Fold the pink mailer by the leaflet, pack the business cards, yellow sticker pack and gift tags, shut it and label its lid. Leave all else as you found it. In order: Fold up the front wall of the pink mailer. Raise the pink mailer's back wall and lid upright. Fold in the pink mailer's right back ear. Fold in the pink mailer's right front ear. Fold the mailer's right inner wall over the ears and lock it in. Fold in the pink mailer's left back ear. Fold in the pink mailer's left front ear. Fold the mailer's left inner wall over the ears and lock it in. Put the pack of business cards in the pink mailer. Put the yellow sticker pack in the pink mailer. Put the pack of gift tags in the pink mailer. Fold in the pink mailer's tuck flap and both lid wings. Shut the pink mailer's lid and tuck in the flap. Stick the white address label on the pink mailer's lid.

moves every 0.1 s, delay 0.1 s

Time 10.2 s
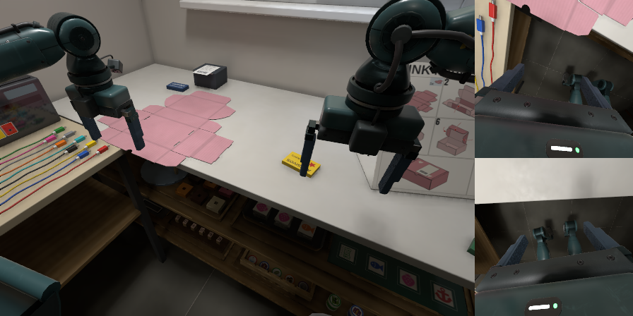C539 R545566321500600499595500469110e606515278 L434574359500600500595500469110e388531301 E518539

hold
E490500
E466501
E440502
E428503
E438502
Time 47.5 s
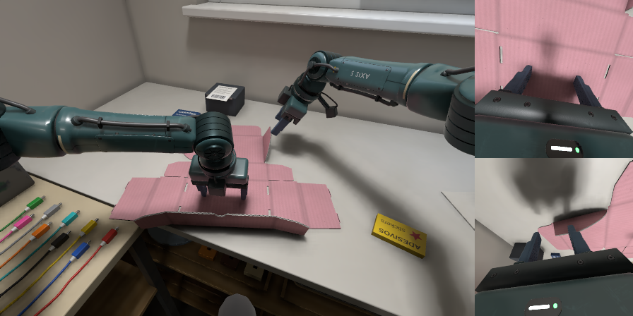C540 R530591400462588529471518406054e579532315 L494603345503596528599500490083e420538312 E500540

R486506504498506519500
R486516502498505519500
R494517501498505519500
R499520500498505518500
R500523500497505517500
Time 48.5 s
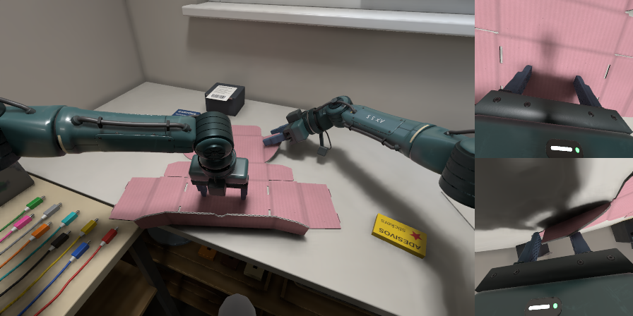C540 R526602399427560532454492411054e586553311 L494603345503596528599500490083e420538312 E500540

R500502501
R499502500
R497503495
R496504490499501500500
R497498491493502500500
R497491494486503500500
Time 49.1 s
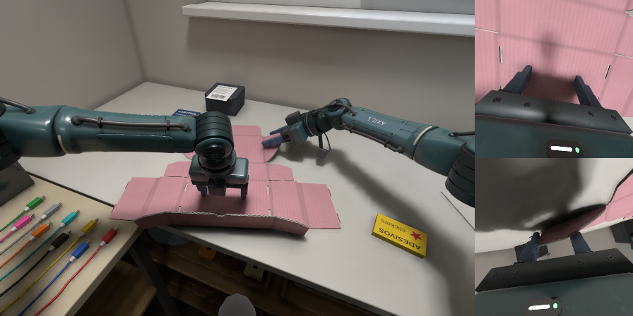C540 R525603397427560532454492411054e589552310 L494603345503596528599500490083e420538312 E500540

R495485494482503500500
R495482493480503500500
R496478491479503500500
R496475488478503500500
R496472485479502502500
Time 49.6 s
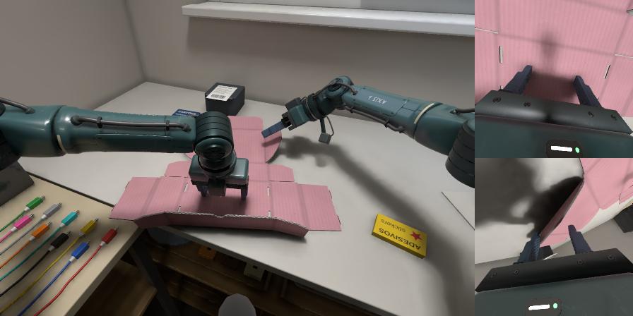C540 R525595396429567523447472420055e585544313 L494603345503596528599500488083e420538312 E500540

R496471484482501504485
R499473485488502508500e511487496
R501476485494504511477
R505482486499504511500
R504484486504503511480
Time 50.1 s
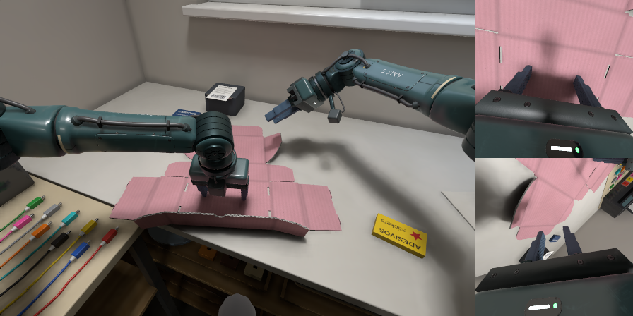C540 R524578388424564508447446435032e588536312 L494603345503596528599500488083e420538312 E500540

R504488488509501509500
R504493490511499507482
R503496493511497504500
R503498496509496503500
R503497497507496502500
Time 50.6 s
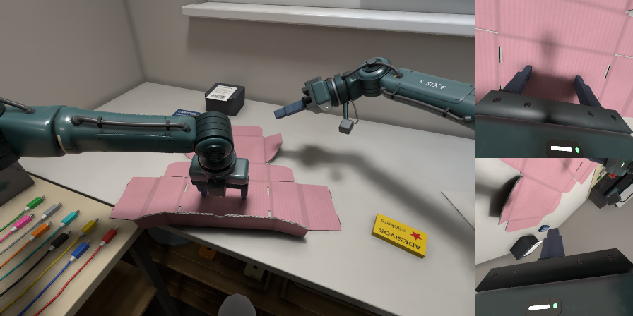C540 R526572381416551518454449427000e604538304 L494603345503596528599500488083e420538312 E500540

R503496497507496502500
R502495494507495502500
R501495492507495502500
R500494490508495502500
R500493489508494502500
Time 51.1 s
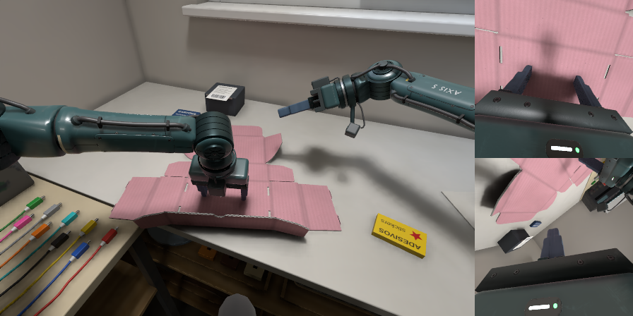C540 R527569378412545517462458417000e608540301 L494603345503596528599500488083e420538312 E500540

R500493488508494502500
R499494487509493502500
R499495486509493502500
R499495486509493502500
R499496485509493501500
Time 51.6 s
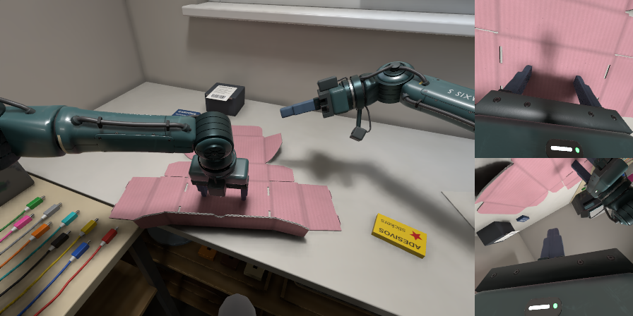C540 R527564371409539514474472408000e612542297 L494603345503596528599500488083e420538312 E500540

R499497484509493501500
R499498485509493501500
R500499485509493501500e507499493
R499499485509493500500e507500492
R499500484508493500500e506502493
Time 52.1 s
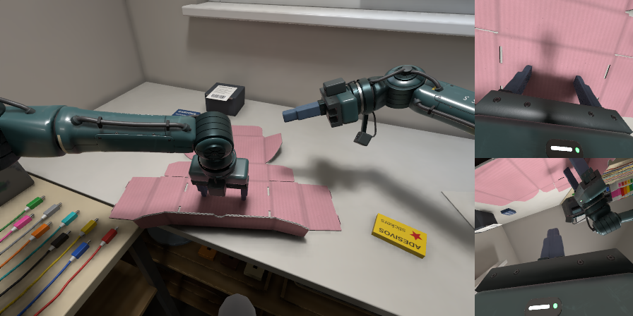C540 R527562362407535509486488402000e616543293 L494602345503596528599500488083e420538312 E500540

R499501484508493500500
R499502486507493500500
R500502492504495499500
hold
R500501502500500500500
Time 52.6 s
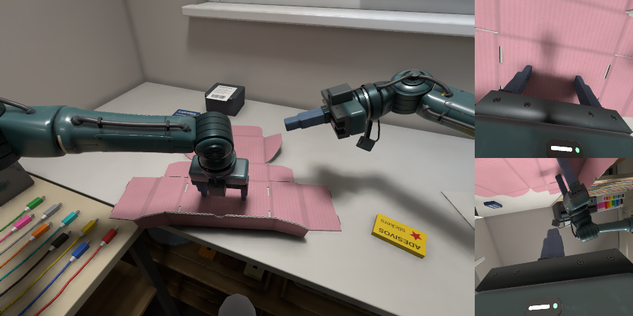C540 R526562354406535503498502400000e619545290 L494603345503596528599500488083e420538312 E500540

hold
hold
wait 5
R503509512495505499540
R507516521489509498540
R509520525487511498540
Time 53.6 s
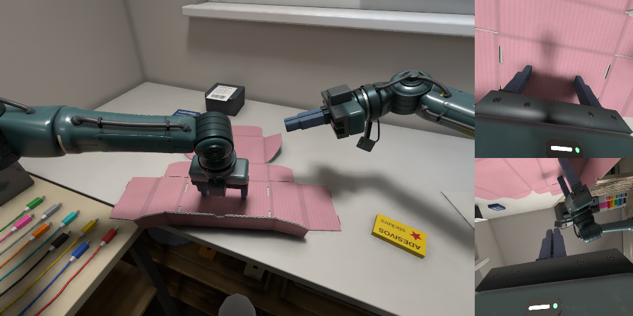C540 R527564357407536505493497400007e619545290 L494603345503596528599500488083e420538312 E500540

R509520524487512498540
R508520524487512498540
R508520525487512497537
R509520525487512497500
R509520524487512498500
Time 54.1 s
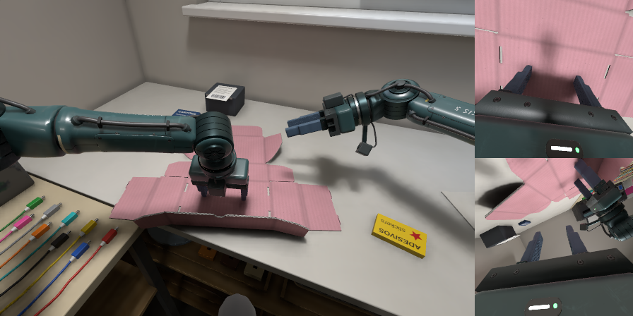C540 R531573367410541514474477406047e616545293 L494603345503596528599500488083e420538312 E500540

R509519524488512498500
R508519524488511497500
R508520524487511497500
R506523523487511498500
R502529522491509498500e484504513
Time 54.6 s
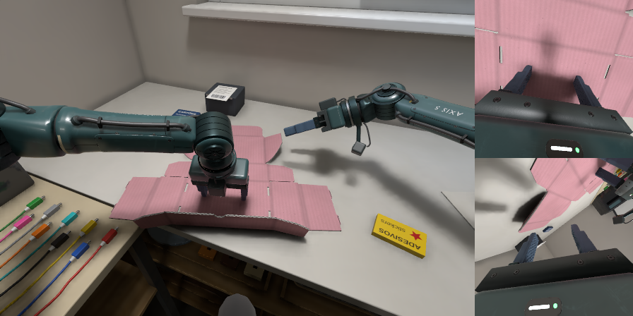C540 R536583380417551523453457423066e610545299 L494603345503596528599500488083e420538312 E500540

R497534521495505499500e480510514
R495533517
R495527511499501500500
R497516506
hold
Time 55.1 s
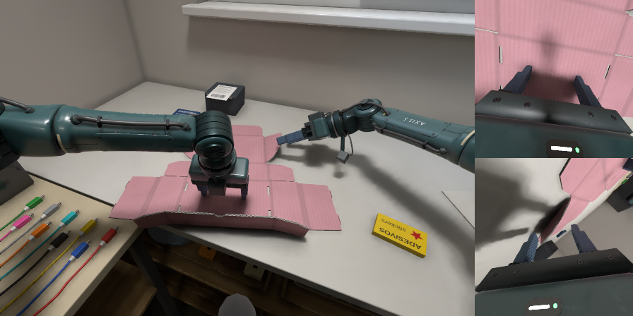C540 R534597387419553524447452430066e601549305 L494602345503596528599500488083e420538312 E500540

hold
hold
hold
R491504502
R482506503
R480506502
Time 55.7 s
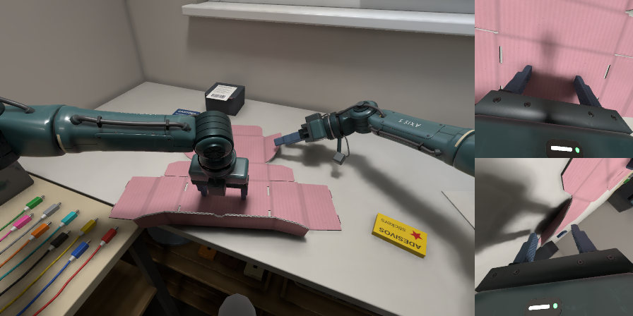C540 R532598388419553525447452430066e600550305 L494602345503596528599500488083e420538312 E500540

R485503503500500500490
R492498503
R499492503500500500479
R502483500
R503477496499500500483
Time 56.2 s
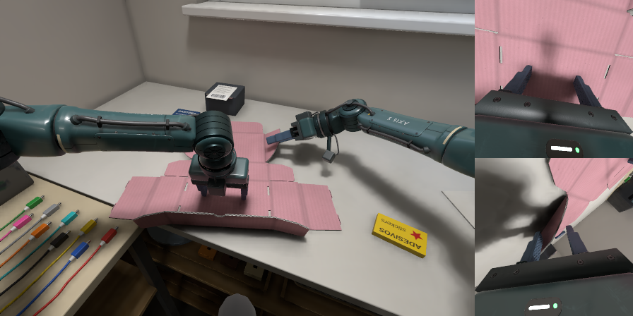C540 R527597389419553525447453430047e597550307 L494602345503596528599500488083e420538312 E500540

R504471491
R503469486500498501484
R502471484
R500477483500498502488
R500485487500498502500
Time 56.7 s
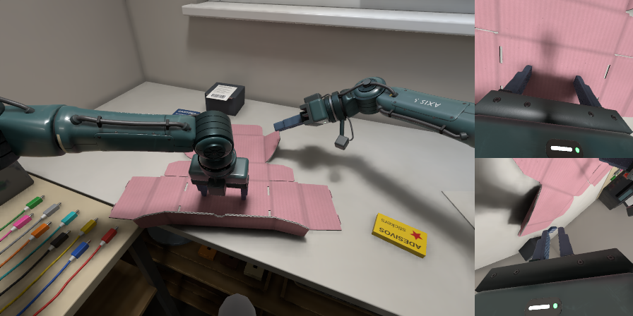C540 R528581382418553524449452429014e605542303 L494602345503596528599500488083e420538312 E500540

R499492491499497502490
R499496495499497501500
R501498498500498501500
R501500500
hold
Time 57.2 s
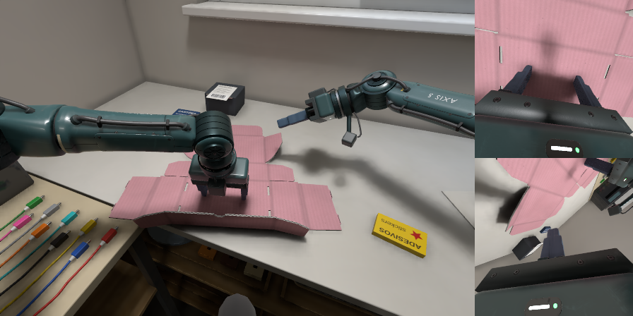C540 R528576378416551521453451427000e608540301 L494602345503596528599500488083e420538312 E500540

hold
hold
R504505506494504501524
R507508510488508502500
R509510512486511502500e497495504
R509509512486511501500
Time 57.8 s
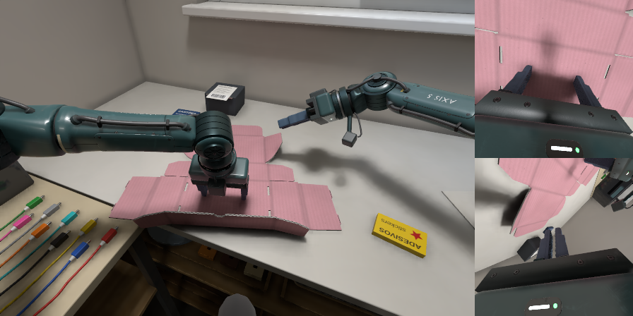C540 R529577379416551521450447431007e607540301 L494602345503596528599500488083e420538312 E500540

R509509511486511501500
R509510511486511502500
R509509512487511502500
R509510512486510502500
R509509512486510502500
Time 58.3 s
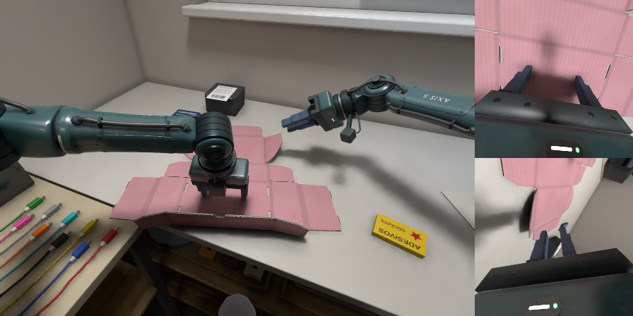C540 R534582385420555524440430461024e605539303 L494603345503596528599500488083e420538312 E500540

R509510511486511502500
R509509511486511501500
R507510512487510501500
R504514512488509501500
R501519512490508501500
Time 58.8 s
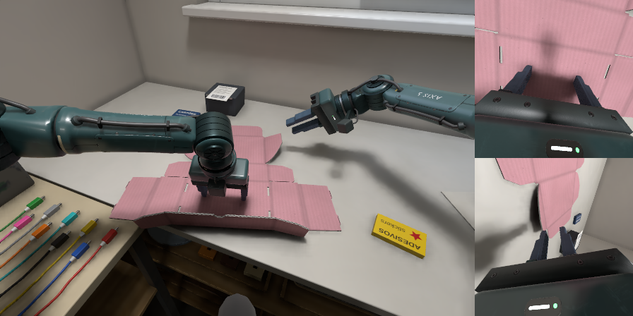C540 R539586390423559525438422491024e601539306 L494603345503596528599500488083e420538312 E500540

R496522510494505501500
R492522508
R494515505
hold
R500502501
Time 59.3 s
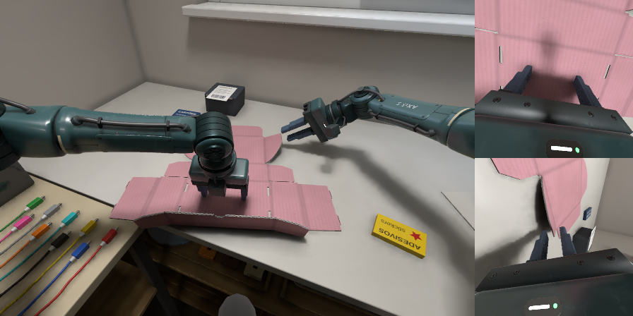C540 R537596394424560525439421504024e594544309 L494603345503596528599500488083e420538312 E500540

hold
R499503502
R493508502
R486514501
R482517501499500499500
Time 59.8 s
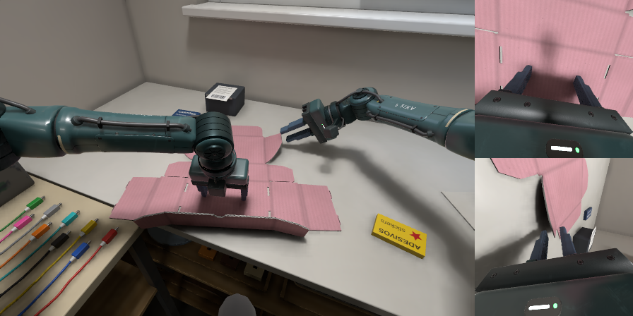C540 R535597394424560525439421503024e594544309 L494603345503596528599500488083e420538312 E500540

R483515502499500498476
R488510502500501496500
R495506501500501494500
hold
R499502502499500498500
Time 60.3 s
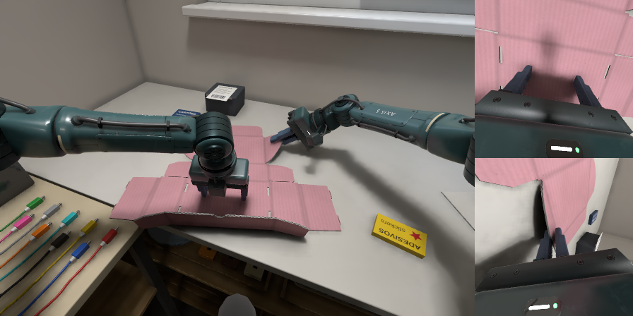C540 R529602394428564526434425504004e590545311 L494603345503596528599500488083e420538312 E500540

hold
hold
R501497500506499501500
R501489498513499503500
R501482496517499504500
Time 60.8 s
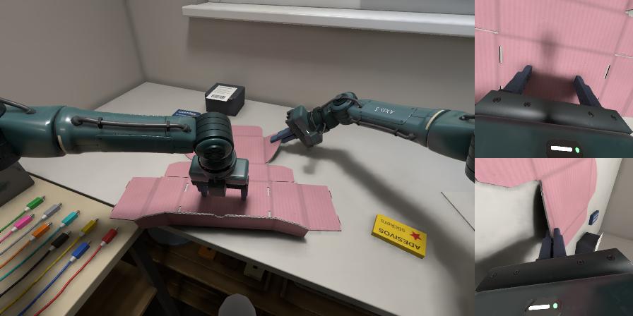C540 R528601394428564527434425502002e591544311 L494603345503596528599500488083e420538312 E500540

R502480494518499505500
R501481492518498506500
R501481491517497507500
R500481490517496507500
R500481488517495507500
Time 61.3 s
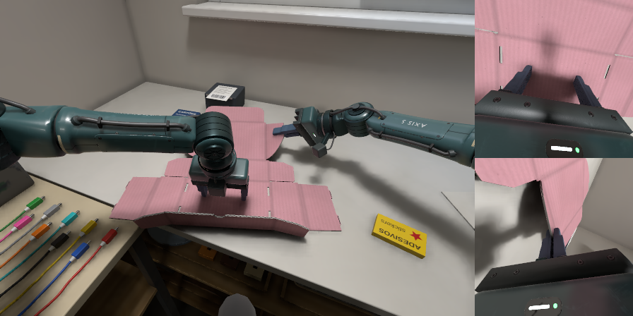C540 R529591391422545545441423475002e605547302 L494603345503596528599500488083e420538312 E500540

R500482487517495506500
R499482485517494506500e512519485
R499483484517493506500
R499484483517493506500
R499486482517492505500
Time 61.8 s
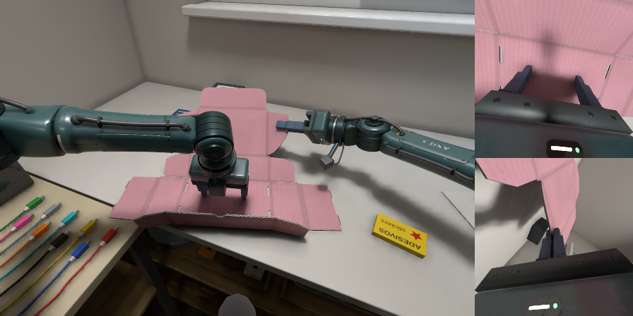C540 R529581384415520550452431446002e613558294 L494602345503596528599500488083e420538312 E500540

R499487482517492504500
R499488481517491504500
R498489480517491504500
R498490479518491503500
R498491478518491502500
